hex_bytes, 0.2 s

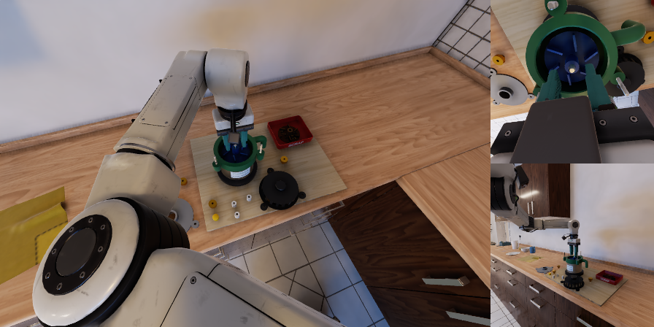R -30 432 333, 0 100 0, 97 0 25, 38. Base. Head -14 59. Camera 601, 0 86 52, 100 0 0

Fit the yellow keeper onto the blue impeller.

6217917EB800800800997800800800800800
